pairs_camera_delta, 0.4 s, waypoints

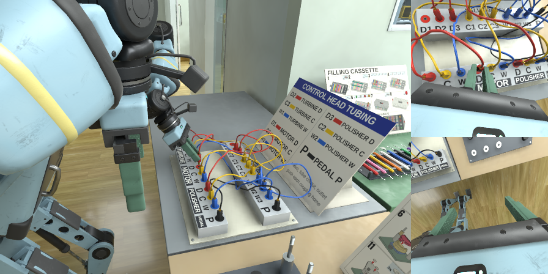R -96 49 364, -1 88 47, 22 46 -86, 110. L -29 59 834, 59 75 32, -11 46 -88, 14. Base. Camera 525, 1 -88 -47

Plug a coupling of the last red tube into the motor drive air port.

R: position x=+0 y=+0 z=+0 | L: position x=+0 y=+6 z=+3 rotation rx=+0.5 ry=+0.0 rz=+0.0 grip=-14 | base forward=+0 left=+0 turn_left=+0.0
